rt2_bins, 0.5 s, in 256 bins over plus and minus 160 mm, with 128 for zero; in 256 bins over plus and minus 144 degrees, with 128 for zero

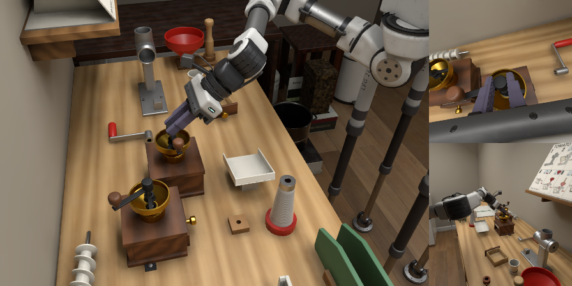R 816 -97 177, 73 -18 -66, -25 -97 -1, 21. Camera 1043 549 714, -35 -67 -66, -89 46 0

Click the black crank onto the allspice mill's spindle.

0 128 128 136 128 128 128 253
